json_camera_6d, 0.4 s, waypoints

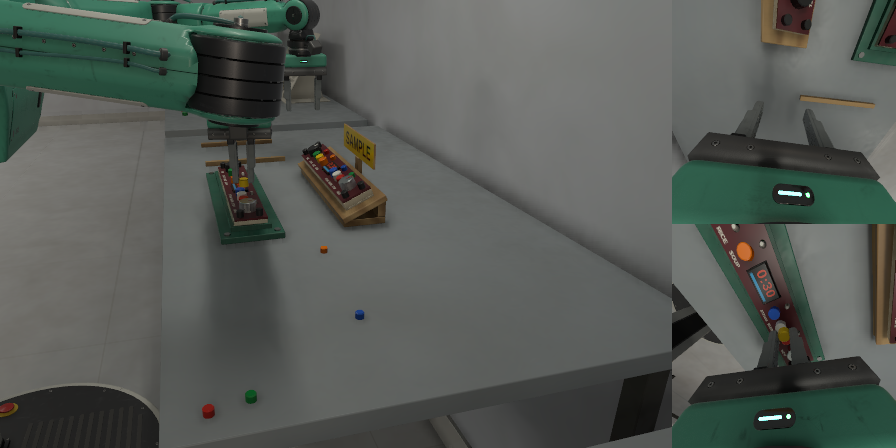R -172 -90 1027, 0 93 37, 100 -2 6, 17. L -81 -292 1359, 0 93 38, -98 8 -20, 60. Base. Camera 1179, 0 -93 -37
{"right": {"position": [-0.172, -0.090, 1.027], "rotation": [-0.068, -0.369, 0.927, 0.998, -0.023, 0.064], "gripper": 0.017}, "left": {"position": [-0.081, -0.292, 1.359], "rotation": [0.214, 0.368, -0.905, -0.977, 0.079, -0.198], "gripper": 0.060}, "base": [0.000, 0.000, 0.000]}

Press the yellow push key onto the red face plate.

{"right": {"position": [-0.209, -0.124, 1.110], "rotation": [-0.213, -0.365, 0.906, 0.977, -0.069, 0.202], "gripper": 0.008}, "left": {"position": [-0.081, -0.292, 1.360], "rotation": [0.214, 0.370, -0.904, -0.977, 0.079, -0.198], "gripper": 0.060}, "base": [0.000, 0.000, 0.000]}
